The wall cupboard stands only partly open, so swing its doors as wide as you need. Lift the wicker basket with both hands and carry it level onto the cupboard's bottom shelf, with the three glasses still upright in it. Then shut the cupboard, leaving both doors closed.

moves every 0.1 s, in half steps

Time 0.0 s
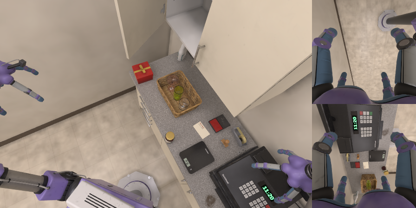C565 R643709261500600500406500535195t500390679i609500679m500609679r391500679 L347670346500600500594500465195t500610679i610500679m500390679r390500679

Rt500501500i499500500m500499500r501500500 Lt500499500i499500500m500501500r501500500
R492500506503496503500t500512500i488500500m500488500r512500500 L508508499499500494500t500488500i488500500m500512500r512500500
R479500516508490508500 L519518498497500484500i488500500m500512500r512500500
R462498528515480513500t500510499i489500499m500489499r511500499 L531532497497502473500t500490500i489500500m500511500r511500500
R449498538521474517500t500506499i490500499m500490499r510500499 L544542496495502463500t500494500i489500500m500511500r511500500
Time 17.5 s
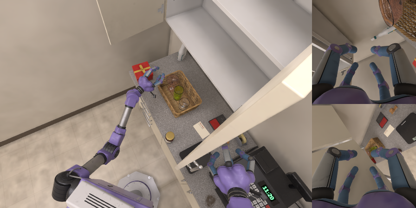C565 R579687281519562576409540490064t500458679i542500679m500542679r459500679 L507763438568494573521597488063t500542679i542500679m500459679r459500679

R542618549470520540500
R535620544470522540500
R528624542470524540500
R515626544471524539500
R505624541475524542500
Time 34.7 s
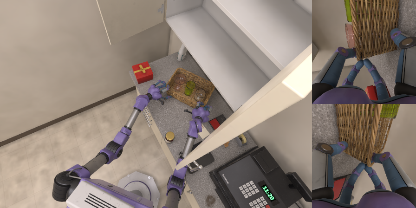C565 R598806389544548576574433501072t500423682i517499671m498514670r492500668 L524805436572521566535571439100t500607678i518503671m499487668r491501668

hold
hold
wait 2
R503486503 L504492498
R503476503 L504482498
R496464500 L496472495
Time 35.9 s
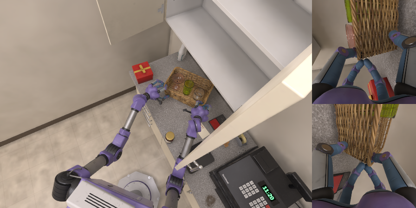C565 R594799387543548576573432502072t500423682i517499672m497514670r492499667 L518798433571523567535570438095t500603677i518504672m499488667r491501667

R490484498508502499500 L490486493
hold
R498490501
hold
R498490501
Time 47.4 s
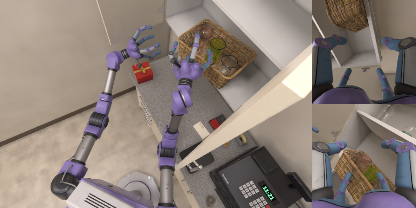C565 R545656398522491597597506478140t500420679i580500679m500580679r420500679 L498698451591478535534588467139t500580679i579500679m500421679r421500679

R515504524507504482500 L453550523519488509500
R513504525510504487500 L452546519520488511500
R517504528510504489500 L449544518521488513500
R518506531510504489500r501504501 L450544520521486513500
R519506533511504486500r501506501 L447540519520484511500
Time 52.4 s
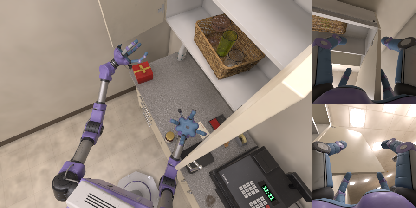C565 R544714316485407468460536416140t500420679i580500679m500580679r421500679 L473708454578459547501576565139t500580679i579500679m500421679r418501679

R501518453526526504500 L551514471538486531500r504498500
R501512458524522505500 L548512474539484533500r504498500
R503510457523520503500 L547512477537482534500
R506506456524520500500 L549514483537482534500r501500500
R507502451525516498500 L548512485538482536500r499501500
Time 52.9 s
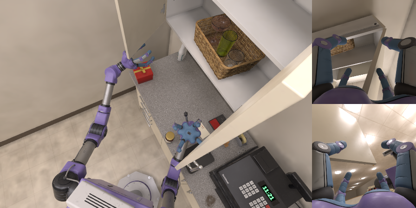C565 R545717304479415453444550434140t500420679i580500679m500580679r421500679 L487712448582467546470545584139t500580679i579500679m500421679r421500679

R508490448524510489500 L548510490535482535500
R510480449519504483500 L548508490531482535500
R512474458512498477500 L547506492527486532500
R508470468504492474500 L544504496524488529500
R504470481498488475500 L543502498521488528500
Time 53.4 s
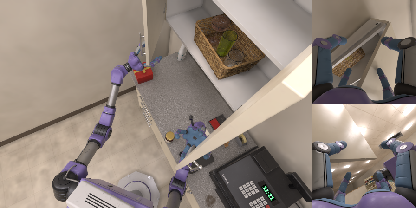C565 R546711293465426443455567440140t500420679i580500679m500580679r421500679 L499714446583478551450510586139t500580679i579500679m500421679r420500679

R503472488493486475500 L546502499519488529500
R503476492491486475500 L550498500518488531500
R504476494489486476500 L554498502516488532500
R504478494488488479500 L557498505512488532500
R502480495488492479500 L555498506509490529500r501499500
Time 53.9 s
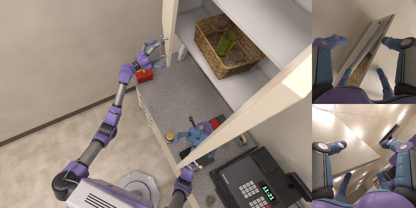C565 R547705291456429445478568430140t500420679i580500679m500580679r421500679 L512715447582493557443482580139t500580679i579500679m500421679r420501679

R503482497489496481500 L549498507505490526500
R501484497490498483500 L545498508503490523500
R502490499493498490500 L544496506503490521500
R500496500 L542498505501492522500
L537500505501492522500
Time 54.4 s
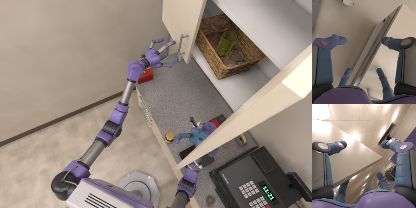C565 R547702290450431448486566426140t500420679i580500679m500580679r421500679 L524715449577508563442468575139t500580679i579500679m500421679r420500679

L534500507503492521500
L530500504504494518500
L524502505505496515500
L516502502504498514500
L507498497502498510500
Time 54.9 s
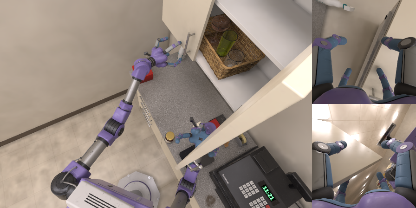C565 R547702290450431448486566426140t500420679i580500679m500580679r421500679 L529715450573516567444457571139t500580679i579500679m500421679r422501678

L493500490499500507500
L478500481497502503500r498498501
L457494471496506502500
L442490462496508502500r499500500
L431490454498508505500
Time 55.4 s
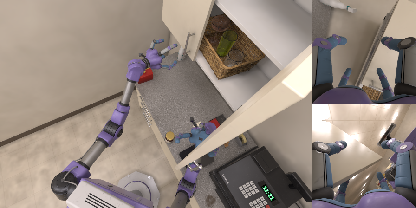C565 R547702290450431448486566426140t500420679i580500679m500580679r421500679 L520714443574519564448457574139t500580679i579500679m500421679r420500679

L432492449501508508500
L441494456501508508500
L457496467501506508500
L477498482
hold
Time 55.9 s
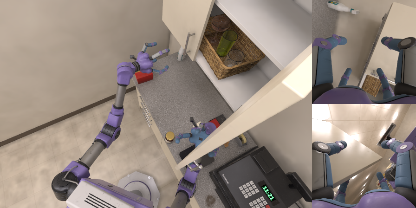C565 R547702290450431448486566426140t500420679i580500679m500580679r421500679 L509713434576523561454453575139t500580679i579500679m500421679r420500679

L500500500500502500500
hold
hold
R498498505494502492500
R495494509488502483500
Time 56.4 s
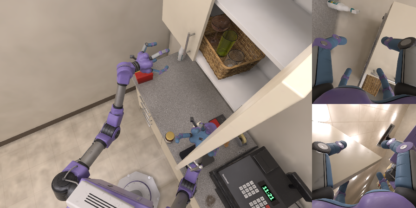C565 R546702291447431450488564424140t500420679i580500679m500580679r421500679 L509713434576523561454453575139t500580679i579500679m500421679r420500679

R491494515483504481500
R488498518483506481500
R488502523484510483500
R488504527485514485500
R485508535487522486500
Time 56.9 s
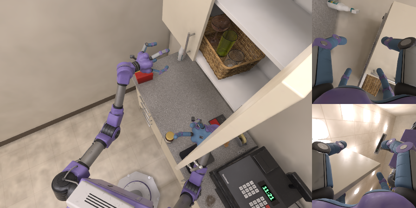C565 R543702297433434465490554417140t500420679i580500679m500580679r419501679 L509713434576523561454453575139t500580679i579500679m500421679r420500679

R483512545488528488500
R481518561487538486500
R481524574485546487500r505498500
R484526586485550487500r505498500
R485526594485550487500r505498500
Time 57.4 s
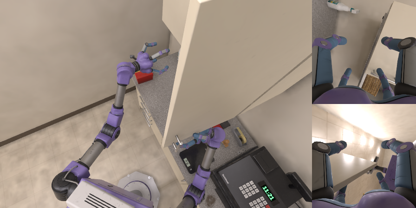C565 R538708317419441500465548419140t500420679i580500679m500580679r418500679 L509713434576523561454453575139t500580679i579500679m500421679r420500679

R490522601483550490500r505498500
R496520605478550495500
R504518608471546500500r505499500
R511514609467542504500
R516510605465538511500
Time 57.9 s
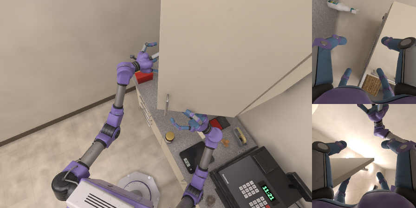C565 R538713347427448545435531430140t500420679i580500679m500580679r421500679 L509713434576523561454453575139t500580679i579500679m500421679r420500679

R519506597464532518500
R520504583469526523500r500500501
R519500568473520523500r498501501
R521498556476516526500r497501500
R520498550480512529500
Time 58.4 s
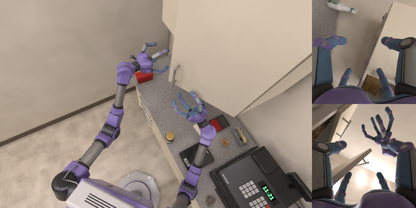C565 R545713367448450569420500440140t500420679i580500679m500580679r421500679 L509713434576523561454453575139t500580679i579500679m500421679r420500679

R520498546483510530500
R521496543483510531500
R521496537486510532500
R518496531490508531500
R518496527492506527500
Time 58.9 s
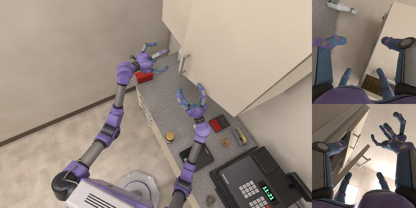C565 R551713377468447579420471448140t500420679i580500679m500580679r421501679 L509713434576523561454453575139t500580679i579500679m500421679r420500679

R519496524492504527500
R519496522494504527500r500498500
R517496519496504526500
R515496515497502523500
R515498513496500521500
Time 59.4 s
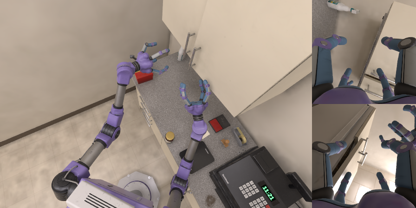C565 R556711382482445582427452451140t500420679i580500679m500580679r421499679 L509713434576523561454453575139t500580679i579500679m500421679r420500679

R514498511498500521500r500501500
R513500510499502518500
R510500509500502515500
R508498508499500513500
R498498501499498507500
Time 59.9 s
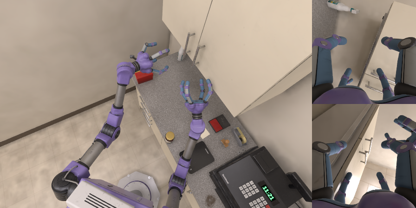C565 R559711384490444582435441452140t500420679i580500679m500580679r421502679 L509713434576523561454453575139t500580679i579500679m500421679r420500679

R488500492499496498500r499498500
R473500484500494489500
R457500473501490482500
R438500460501484478500
R428502451501476478500
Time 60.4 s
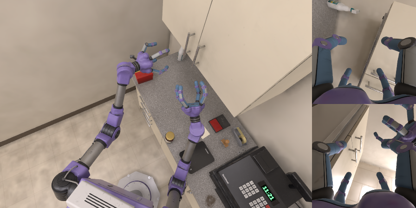C565 R548711378476446580433450446140t500420679i580500679m500580679r420500679 L509713434576523561454453575139t500580679i579500679m500421679r420500679

R424502446502470484500
R429500448500468489500
R441502456499472492500
R459500466499478494500
R477502482
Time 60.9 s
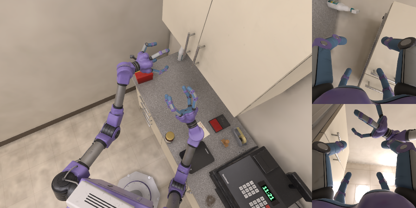C565 R532712366455449573443454432140t500420679i580500679m500580679r420500679 L509713434576523561454453575139t500580679i579500679m500421679r420500679

hold
R497500499500498500500
hold
hold
hold
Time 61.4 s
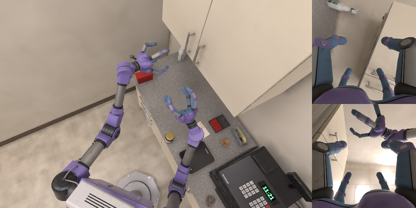C565 R531712366454449572443454431140t500420679i580500679m500580679r420500679 L509713434576523561454453575139t500580679i579500679m500421679r420500679

hold
hold
hold
hold
hold
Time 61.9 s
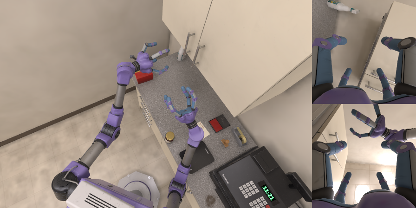C565 R531712366454449572443454431140t500420679i580500679m500580679r420500679 L509713434576523561454453575139t500580679i579500679m500421679r420500679

done
